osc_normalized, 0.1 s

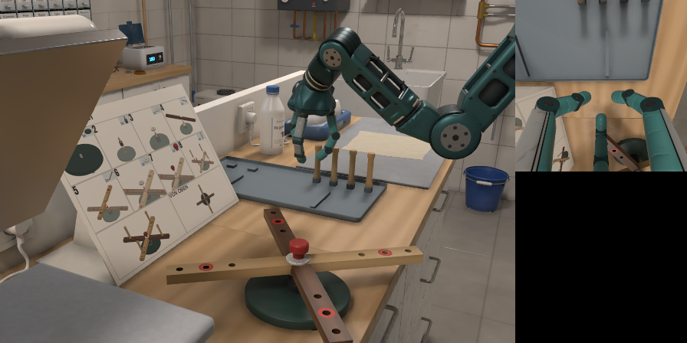R 477 231 140, 5 1 -100, -99 15 -5, 37, tips 0 -27 152, 23 14 152, -23 13 152. Base. Camera -286 1013 481, 72 -61 -33, -64 -77 1

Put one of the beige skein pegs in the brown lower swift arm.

[0.098, -0.138, 0.000, -0.003, -0.003, 0.025, 0.50, 0.000, 0.000, 0.000, 0.000, 0.000, 0.000, 0.000, 0.000, 0.000, 0.000, 0.000, 0.000]
